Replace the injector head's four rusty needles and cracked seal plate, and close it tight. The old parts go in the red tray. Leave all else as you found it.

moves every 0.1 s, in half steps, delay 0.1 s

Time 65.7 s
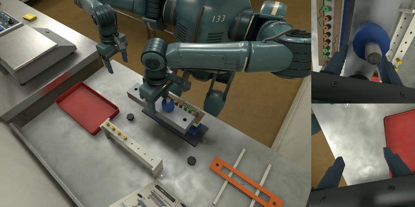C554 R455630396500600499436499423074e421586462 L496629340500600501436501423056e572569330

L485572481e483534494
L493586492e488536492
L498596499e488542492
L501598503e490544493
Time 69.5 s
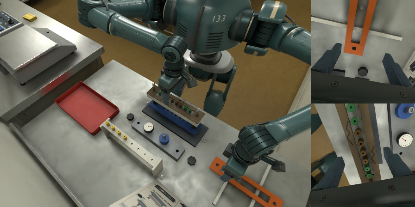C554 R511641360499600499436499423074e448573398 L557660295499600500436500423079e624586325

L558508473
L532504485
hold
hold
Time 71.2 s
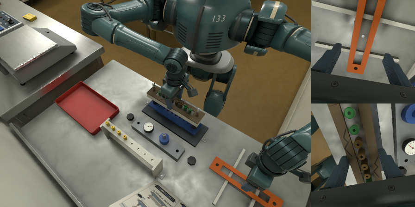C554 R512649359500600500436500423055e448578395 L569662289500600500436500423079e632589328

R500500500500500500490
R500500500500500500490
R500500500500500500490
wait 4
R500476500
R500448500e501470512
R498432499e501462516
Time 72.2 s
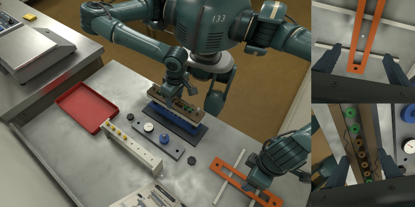C554 R512646359500600500436500423055e448577395 L569662289500600501436500423079e632589328

R496432500
R475446506
R450466511
R423484520
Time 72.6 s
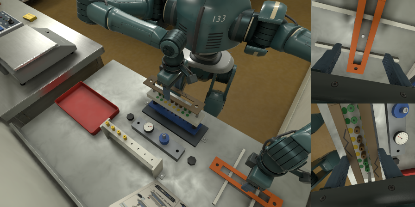C554 R508633360500600500436500423055e447570400 L570662289500600501436500423079e632589328

R404494527
R397500528
R396502527e444516582
R396500527e452514584
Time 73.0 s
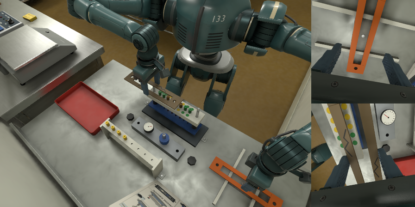C554 R488632365501600500436500423055e434573414 L569662289500600500436500423079e632589328

R396498529e459518583
R396500529e467520580
R397500528
R396500525
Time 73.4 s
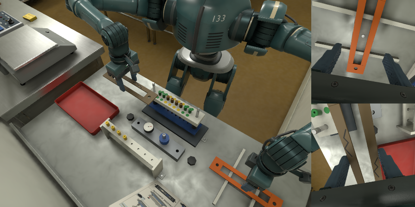C554 R465632372501600500436500423055e425577433 L569662289500600501436500423079e632589328

R396502527
R402510528
R407522526
R415542523
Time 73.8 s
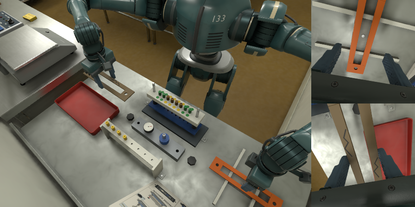C554 R443633377501600500436501423055e421583448 L569662289500600500436500423079e632589328

R423560520
R429572518499498502500e498524532
R431576517e499518524
R431578517
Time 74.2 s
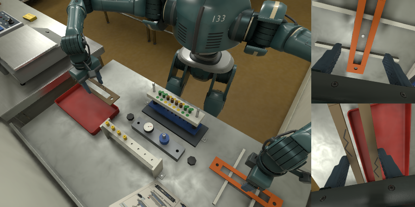C554 R426647382500600500437500423055e420589456 L569662289500600500436500423079e632589328

R433578518
R443578517
R456578512
R474580507500500500500
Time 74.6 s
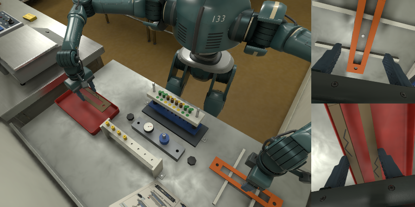C554 R412664386500600500437500423055e420594459 L569662289500600500436500423079e632589328

R492576503
R500560500
R501544498
R500524500
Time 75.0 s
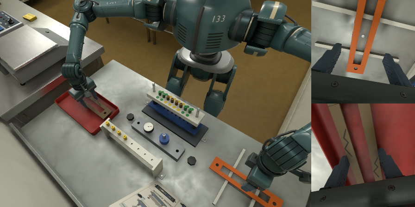C554 R410679386500600500437500423055e419599456 L569662289500600500436500423079e632589328

R502506501500500500517
hold
hold
R500500500
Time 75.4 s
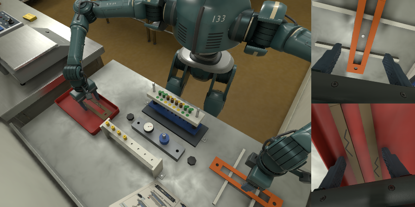C554 R410681386500600500437500423072e419599456 L569662289500600500436500423079e632589328

hold
hold
R500474500
R505446498500500500495
R524432492501500503500
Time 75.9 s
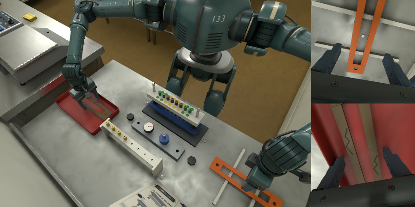C554 R410677386500600500437500423072e419599456 L569662289500600501436500423079e632589328

R547434485505500504488e501472494
R566438479506500505500
R576444477505500507493
R580446477505500507500
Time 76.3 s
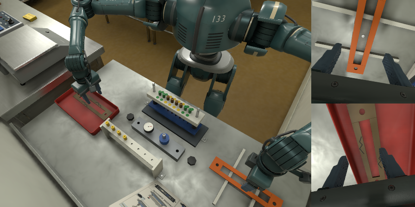C554 R422663383496600503437500423055e419594455 L569662289500600501436500423079e632589328

R581446475505500507492
R581446475506502505500
R581446475506502505493
R581446475505500507500e515464434
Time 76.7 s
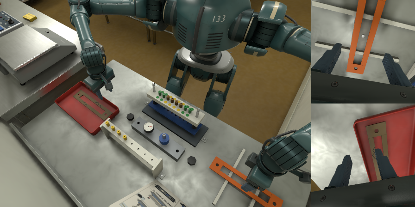C554 R439651377491599507436500423040e420589446 L569662289500600500436500423079e632589328

R580448477507500508493e521456430
R581450475505500507500
R581452475506500505496
R584460474508500506500
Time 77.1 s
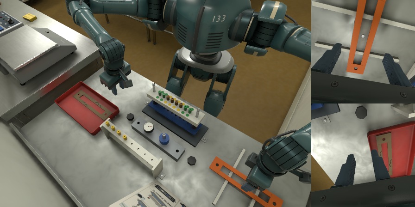C554 R457640372485598511436499423027e424580431 L569662289500600500436500423079e632589328

R587468473507500508500
R591478473507500508500
R591486473507500508500
R594492472507500508500e571478419
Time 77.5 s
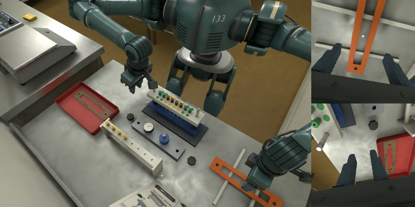C554 R477634366479596517436500423026e434574413 L569662289500600500436500423079e632589328

R595494471505500507500
R595496471505500507500
R594496472507500508500
R594496472507500508500e601484440
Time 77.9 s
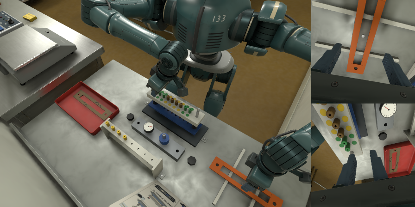C554 R497632360473594522436500423026e451571396 L569662289500600500436500423079e632589328

R591498473507500508500e605476454
R573512478505500507500
R550528484
R526542493501500503500
